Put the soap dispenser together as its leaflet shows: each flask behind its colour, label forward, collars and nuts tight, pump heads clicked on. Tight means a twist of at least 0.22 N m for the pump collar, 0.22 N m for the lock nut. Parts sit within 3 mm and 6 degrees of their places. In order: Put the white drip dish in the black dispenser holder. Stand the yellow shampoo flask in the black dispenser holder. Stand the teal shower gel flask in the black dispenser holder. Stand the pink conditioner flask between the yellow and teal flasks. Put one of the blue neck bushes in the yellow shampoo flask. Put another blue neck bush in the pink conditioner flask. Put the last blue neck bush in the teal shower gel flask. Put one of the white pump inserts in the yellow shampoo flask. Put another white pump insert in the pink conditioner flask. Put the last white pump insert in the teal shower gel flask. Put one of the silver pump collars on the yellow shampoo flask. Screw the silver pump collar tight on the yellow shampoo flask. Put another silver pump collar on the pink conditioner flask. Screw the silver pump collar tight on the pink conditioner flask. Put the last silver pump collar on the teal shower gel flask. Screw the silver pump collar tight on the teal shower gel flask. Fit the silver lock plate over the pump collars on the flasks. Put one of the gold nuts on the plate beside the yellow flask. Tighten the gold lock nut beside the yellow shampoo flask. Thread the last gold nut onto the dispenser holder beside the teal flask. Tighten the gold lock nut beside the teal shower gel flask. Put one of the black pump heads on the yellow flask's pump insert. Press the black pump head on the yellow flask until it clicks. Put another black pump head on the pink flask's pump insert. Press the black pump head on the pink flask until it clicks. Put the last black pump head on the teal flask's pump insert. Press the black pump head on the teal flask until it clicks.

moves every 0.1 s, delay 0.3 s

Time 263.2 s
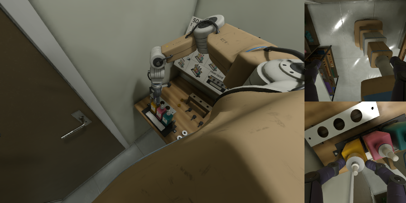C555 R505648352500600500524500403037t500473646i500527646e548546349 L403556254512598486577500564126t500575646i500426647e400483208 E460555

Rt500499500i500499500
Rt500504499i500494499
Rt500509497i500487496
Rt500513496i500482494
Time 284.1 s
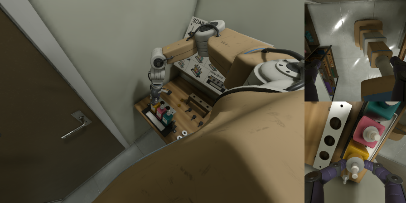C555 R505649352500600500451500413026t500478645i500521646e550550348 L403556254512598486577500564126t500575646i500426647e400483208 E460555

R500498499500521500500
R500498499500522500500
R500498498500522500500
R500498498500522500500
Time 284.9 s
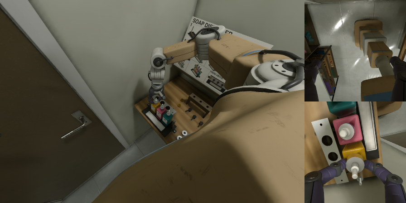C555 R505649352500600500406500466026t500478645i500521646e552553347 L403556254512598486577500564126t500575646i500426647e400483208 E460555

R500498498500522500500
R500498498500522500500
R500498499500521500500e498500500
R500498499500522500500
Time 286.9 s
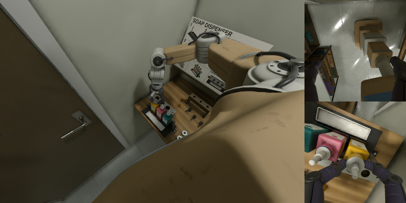C555 R505649352500600499414500552026t500478645i500521646e552556347 L403556254512598486577500564126t500575646i500426647e400483208 E460555

hold
hold
Rt500520492i500470487
Rt500507498i500489497
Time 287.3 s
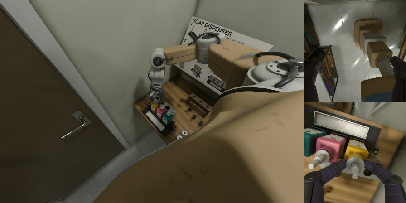C555 R505649352500600500420500560026t500478645i500521646e553557347 L403556254512598486577500564126t500575646i500426647e400483208 E460555

Rt500499500i500501500
Rt500497500i500503500
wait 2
R500499498500497500500
R500499498500478500500
R501498498500457500500e495493502
R501498499500448500500
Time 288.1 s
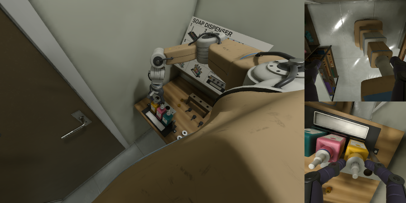C555 R505649352500600500420500560033t500475645i500524646e553557347 L403556254512598486577500564126t500575646i500426647e400483208 E460555

R500498499501446500500
R500498498501445500500
R500499498500446500500e493491502
R500498499500445500500
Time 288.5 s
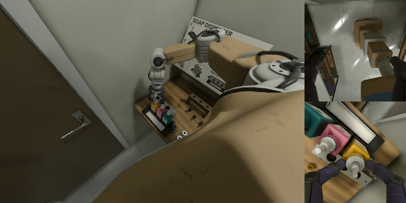C555 R505649352500600499401500512033t500475645i500525646e552554347 L403556254512598486577500564126t500575646i500426647e400483208 E460555

R501498499500446500500i500501500
R501498498500446500500
R500498499500447500500
R500498499500445500500t500499500
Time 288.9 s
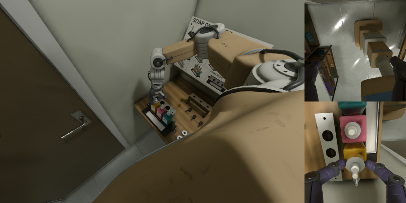C555 R505649352500600500424500435033t500475645i500525646e550551348 L403556254512598486577500564126t500575646i500426647e400483208 E460555

R500499499501449500500e491491501
R500499498501469500500i500501500
R500498498500489500500t500499501
hold
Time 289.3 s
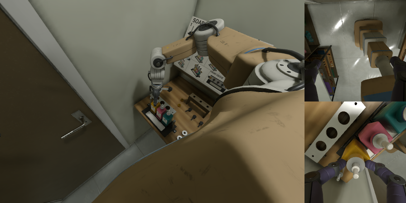C555 R505649352500600499505499400035t500474645i500525646e548547348 L403556254512598486577500564126t500575646i500426647e400483208 E460555

hold
Rt500505500i500496500
hold
Rt500505500
Rt500504499i500494499
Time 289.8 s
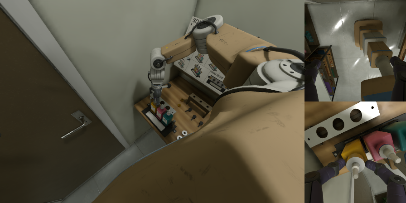C555 R505649352500600500523500403037t500473646i500526646e548546349 L403556254512598486577500564126t500575646i500426647e400483208 E460555

Rt500515495i500479493
Rt500524489i500465484
R501498498500502500500t500527487i500462480
R501498499500509500500t500528487i500461480
R500498499500518500500t500524489i500464482
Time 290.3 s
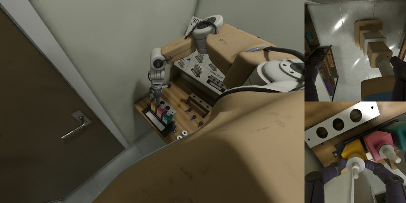C555 R505649352500600500523500403028t500478646i500523646e548547348 L403556254512598486577500564126t500575646i500426647e400483208 E460555

R500498499500522500500t500523491i500466484
R500498498500523500500t500524490i500464482
R500498498501523500500t500526488i500461480
R501498499500492500500
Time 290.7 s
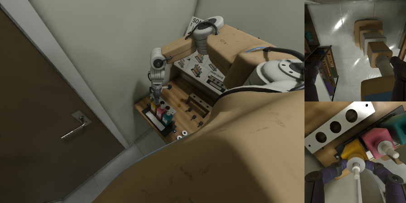C555 R505649352500600499505499400027t500479645i500522646e548547348 L403556254512598486577500564126t500575646i500426647e400483208 E460555

hold
hold
hold
hold
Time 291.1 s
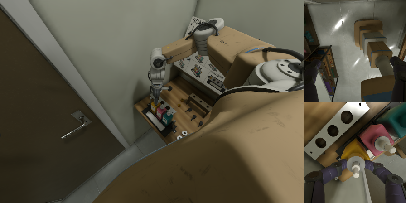C555 R505649353500600499499499400026t500479645i500522646e549548348 L403556254512598486577500564126t500575646i500426647e400483208 E460555

R500498498500506500500
R500499498500511500500
R500499498500512500500
R500498499500512500500
R500498499500508500500
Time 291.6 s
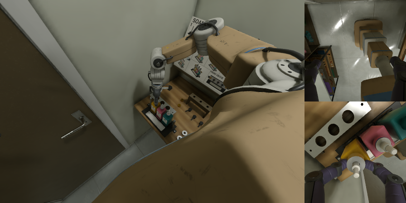C555 R505649352500600499496499400026t500480645i500522646e549548348 L403556254512598486577500564126t500575646i500426647e400483208 E460555

hold
hold
Rt500520492i500470486
R501498498t500507498i500489497
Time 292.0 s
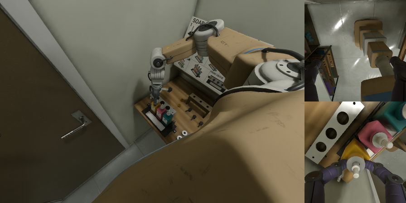C555 R505649352500600499481499402026t500479645i500522646e549549348 L403556254512598486577500564126t500575646i500426647e400483208 E460555

Rt500499500i500501500
Rt500497500i500503500
Rt500495500i500505500
Rt500492500i500507500
Ri500505500
Rt500496500
R500497499
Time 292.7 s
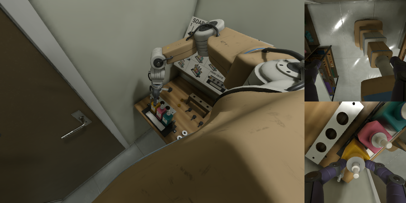C555 R505649352500600499481499402033t500476646i500525646e550549348 L403556254512598486577500564126t500575646i500426647e400483208 E460555

R500487498
R501475497
R505466493
R511465486e511480502
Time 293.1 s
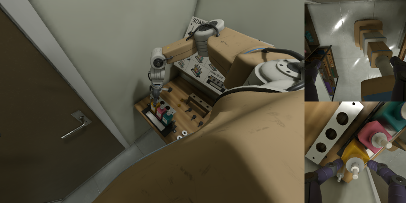C555 R505649353500600499481499402044t500469646i500530646e550549348 L403556254512598486577500564126t500575646i500426647e400483208 E460555

R519472476501499499500
R527482468500498499500
R533496462500498500500
R536507459500498500500
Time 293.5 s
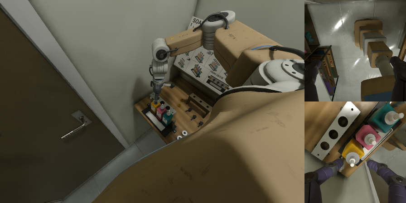C555 R507637350499600500480499402044t500469646i500530646e555542349 L403556254512598486577500564126t500575646i500426647e400483208 E460555

R535515461499498499500
R535521462499498499500
R533525464500498500500
R533528466500498500500e517518492
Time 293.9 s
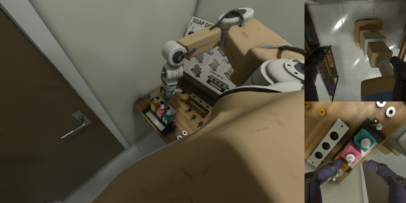C555 R520634335499600501483501401044t500469646i500530646e566542348 L403556254512598486577500564126t500575646i500426647e400483208 E460555

R532530469500498500500
R531533472500498500500
R530536476499498500500
R529538482500498500500
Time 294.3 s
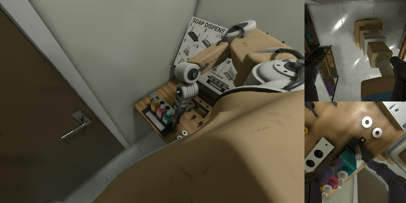C555 R535646320500600501486501401044t500469646i500530646e574549345 L403556254512598486577500564126t500575646i500426647e400483208 E460555

R523533491
R516526498500499501500
R507514500500499501500
hold
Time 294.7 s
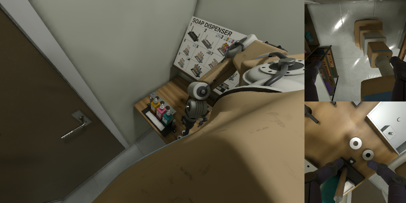C555 R549664309501600500489501401044t500469646i500530646e584560338 L403556254512598486577500564126t500575646i500426647e400483209 E460555

hold
hold
R500507499500500501500
R500516499500499501500
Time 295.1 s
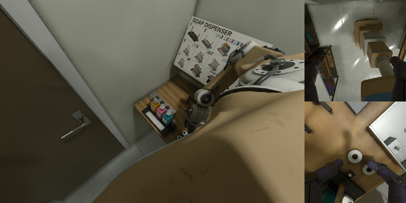C555 R552669310501600500490501400044t500469646i500530646e585561336 L403556254512598486577500564126t500575646i500426647e399483209 E460555

R499517500500499501500
R499515499e490509501
R500513499
R500510499
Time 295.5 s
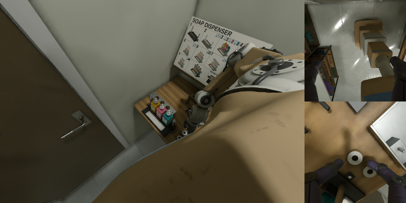C555 R552674310500600500491500400044t500469646i500530646e584564336 L403556254512598486577500564126t500575646i500426647e400483209 E460555

R500505498
hold
hold
hold
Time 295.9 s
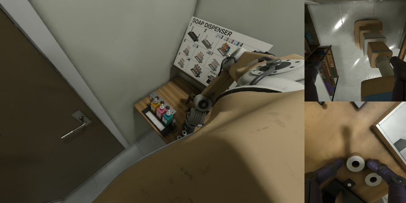C555 R552680310499600500491500400044t500469646i500530646e581567336 L403556254512598486577500564126t500575646i500426647e400483209 E460555

Rt500504500i500495500
hold
Rt500504500
Rt500504500i500496500
Rt500504500i500496500
Rt500504500i500496500
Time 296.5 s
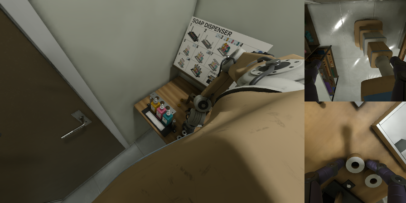C555 R552680310499600500491500400039t500472646i500527646e581567336 L403556254512598486577500564126t500575646i500426647e399483209 E460555

Rt500504500i500496500
Rt500502499i500496499
Rt500507498i500489497
Rt500512496i500482494
R500493498i500481493
R500484498t500513496i500481493
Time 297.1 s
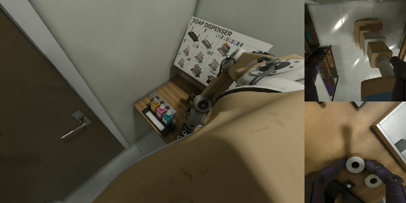C555 R552680310499600500491500400030t500477646i500523646e581567336 L403556254512598486577500564126t500575646i500426647e399483209 E460555

R500475501500499500500i500481493
R500467505500497500500
R497460511500496500500
R493456516500495500500
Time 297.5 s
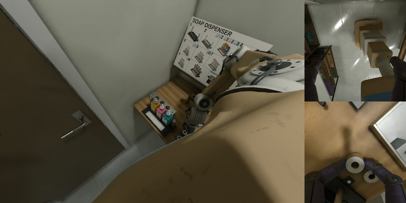C555 R552675310499600500491500400028t500478646i500522646e583565336 L403556254512598486577500564126t500575646i500426647e399483209 E460555

R487455520500494499500
R481456524500493499500
R478460526500493499500
R475463527500494499500e482483513
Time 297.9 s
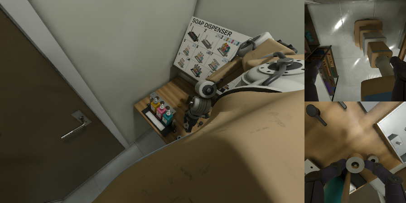C555 R549658316498600500498500400027t500478646i500522646e589554336 L403556254512598486577500564126t500575646i500426647e399483209 E460555

R471466529500494499500e475483515
R468469529500493499500
R465473528500493499500
R462478527500494499500
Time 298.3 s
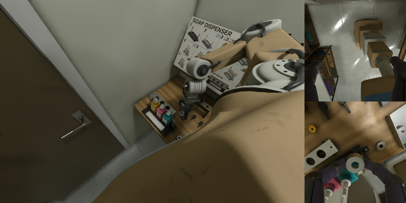C555 R539642328498600500508500400027t500478646i500522646e586546340 L403556254512598486577500564126t500575646i500426647e399483209 E460555

R462484523501495499500
R466492515501495499500
R474502504500496500500
R483509494500497500500
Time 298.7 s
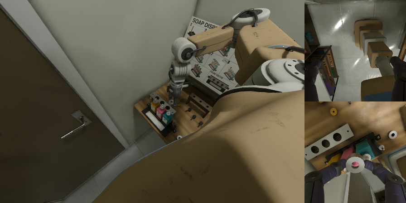C555 R524631340500600499518500402027t500478646i500522646e574540345 L403556254511598486577500564126t500575646i500426647e400483208 E460555

R492509491501498501500
R497504494501499501500
hold
R500499499
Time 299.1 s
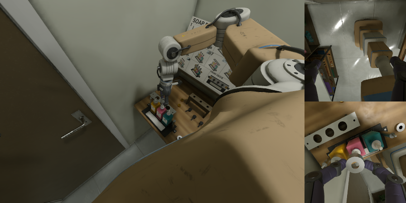C555 R515633341500600499523499403028t500478646i500522646e562541348 L403556254512598486577500564126t500575646i500426647e400483208 E460555

hold
R500501499
R501504499
R501510499501500500500
R500515499
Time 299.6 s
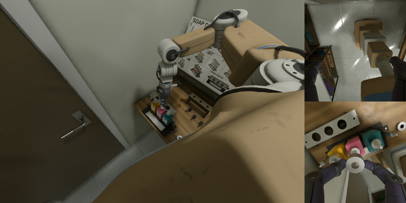C555 R514634341500600500524500403027t500478646i500522646e561542348 L403556254512598486577500564126t500575646i500426647e400483208 E460555

R500516499
R500516498
R501512498
hold
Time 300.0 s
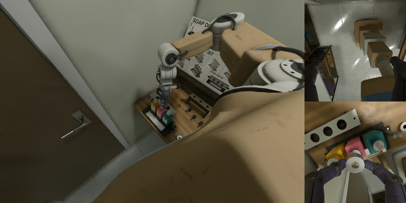C555 R514639341500600500523500403027t500478646i500522646e560545348 L403556254512598486577500564126t500575646i500426647e400483208 E460555

hold
hold
R499500498
R499502498
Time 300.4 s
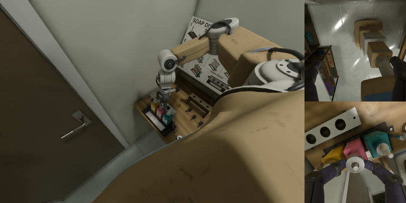C555 R514645341500600500524500403027t500478646i500522646e560548348 L403556254512598486577500564126t500575646i500426647e400483208 E460555

R500503498
R500504498
R500504498
R500504498
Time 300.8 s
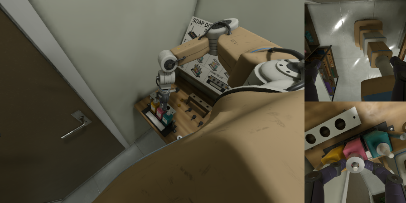C555 R514645341500600501523501403027t500478646i500522646e559548348 L403556254512598486577500564126t500575646i500426647e400483208 E460555

R500503498
hold
hold
R500500499500525500500e497501500
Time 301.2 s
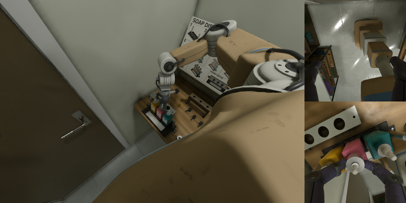C555 R514648341500600501524501403027t500478646i500522646e559549348 L403556254512598486577500564126t500575646i500426647e400483208 E460555

R500500499500549500500
R500500499500559500500
R500500499500560500500
R500500499500561500500e500505499
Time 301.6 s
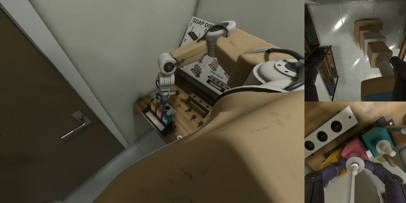C555 R514648341500600501489501401027t500478646i500521646e559550348 L403556254512598486577500564126t500575646i500426647e400483209 E460555

R501500499500560500500
R500499499500560500500
R501499500500560500500e501505499
R501500499500560501500
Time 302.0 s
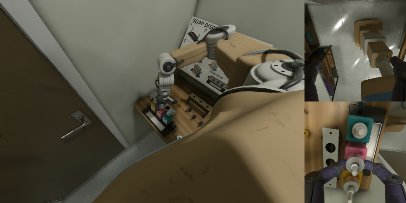C555 R514648341501600500415501447027t500478646i500521646e560553347 L403556254512598486577500564126t500575646i500426647e400483209 E460555

R501499499500557501500
R501499499500536500500
hold
R500499498500502500500
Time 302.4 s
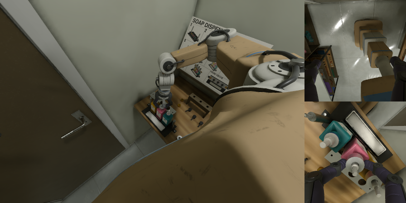C555 R514648341500600500405500530027t500478646i500521646e561555346 L403556254512598486577500564126t500575646i500426647e400483208 E460555

hold
R500499499
Rt500510497i500486496
R500499499500499500500t500504499i500495499
